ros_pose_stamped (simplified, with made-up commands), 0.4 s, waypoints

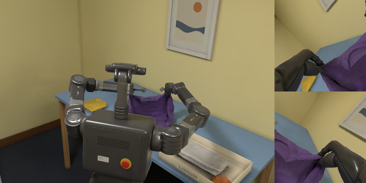R 782 -98 974, 42 20 -88, 79 38 47, 0, tips 14 43 124, 22 51 126, 8 52 128, -12 47 122, -28 49 109. L 688 139 973, 45 11 -88, -86 -21 -47, 0, tips 17 -42 125, 23 -52 126, 8 -50 126, -13 -47 122, -28 -49 109. Base. Camera -914 -310 1721, 89 22 -40, 26 -97 3
right_pose: {position: {x: 0.7823, y: -0.0978, z: 0.9736}, orientation: {x: 0.516, y: 0.822, z: 0.204, w: 0.130}}
right_gripper: {position: 0.0000}
right_thumb: {thumb_x: 0.0141, thumb_y: 0.0429, thumb_z: 0.1245}
right_index: {index_x: 0.0221, index_y: 0.0505, index_z: 0.1258}
right_middle: {middle_x: 0.0080, middle_y: 0.0523, middle_z: 0.1275}
right_ring: {ring_x: -0.0124, ring_y: 0.0471, ring_z: 0.1219}
right_little: {little_x: -0.0276, little_y: 0.0489, little_z: 0.1094}
left_pose: {position: {x: 0.6881, y: 0.1393, z: 0.9729}, orientation: {x: -0.763, y: 0.599, z: -0.149, w: 0.190}}
left_gripper: {position: 0.0000}
left_thumb: {thumb_x: 0.0171, thumb_y: -0.0416, thumb_z: 0.1253}
left_index: {index_x: 0.0230, index_y: -0.0523, index_z: 0.1262}
left_middle: {middle_x: 0.0083, middle_y: -0.0497, middle_z: 0.1262}
left_ring: {ring_x: -0.0128, ring_y: -0.0472, ring_z: 0.1219}
left_little: {little_x: -0.0275, little_y: -0.0490, little_z: 0.1093}
base: {forward: 0.0000, left: 0.0000, turn_left: 0.000}

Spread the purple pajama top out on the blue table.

right_pose: {position: {x: 0.7812, y: -0.0975, z: 0.9742}, orientation: {x: 0.516, y: 0.822, z: 0.203, w: 0.130}}
right_thumb: {thumb_x: 0.0193, thumb_y: 0.0737, thumb_z: 0.1088}
right_index: {index_x: 0.0187, index_y: 0.0319, index_z: 0.1172}
right_middle: {middle_x: 0.0047, middle_y: 0.0396, middle_z: 0.1210}
right_ring: {ring_x: -0.0124, ring_y: 0.0476, ring_z: 0.1218}
right_little: {little_x: -0.0279, little_y: 0.0484, little_z: 0.1093}
left_pose: {position: {x: 0.6888, y: 0.1393, z: 0.9737}, orientation: {x: -0.764, y: 0.599, z: -0.148, w: 0.190}}
left_gripper: {position: 0.0007}
left_thumb: {thumb_x: 0.0189, thumb_y: -0.0759, thumb_z: 0.1080}
left_index: {index_x: 0.0191, index_y: -0.0340, index_z: 0.1180}
left_middle: {middle_x: 0.0046, middle_y: -0.0377, middle_z: 0.1198}
left_little: {little_x: -0.0280, little_y: -0.0495, little_z: 0.1093}
base: {forward: 0.0003, left: -0.0011, turn_left: -0.001}
